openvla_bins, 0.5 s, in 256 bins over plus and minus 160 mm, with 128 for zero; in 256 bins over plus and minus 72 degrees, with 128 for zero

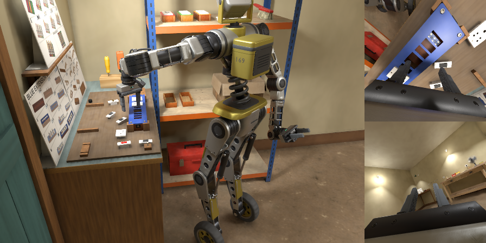R 614 57 1425, 43 -8 -90, -77 48 -41, 40. L -248 -73 1374, 0 88 48, -76 31 -57, 72. Base. Camera 1504, -1 -88 -47

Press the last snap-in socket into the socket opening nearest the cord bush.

128 128 128 128 128 128 93 114 172 49 128 63 93 166 128 128 128
